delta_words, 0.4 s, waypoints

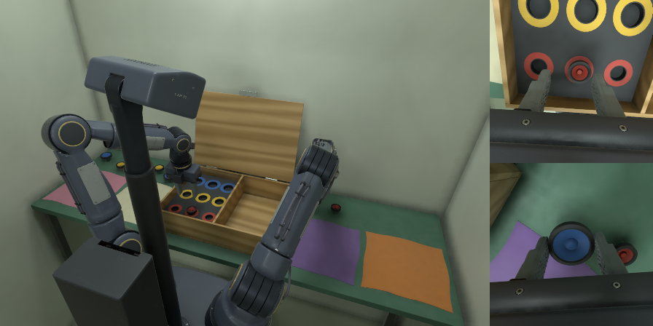R 269 781 966, 0 100 0, 90 0 43, 53. L -203 699 901, 3 100 9, 94 0 -33, 49. Base. Camera 846, 0 54 84, 100 0 0

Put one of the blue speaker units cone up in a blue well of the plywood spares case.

R left 32 up 85 near 12 ccw 6 close 6 L left 67 up 9 away 86 tipaway 0 open 9 B500500500
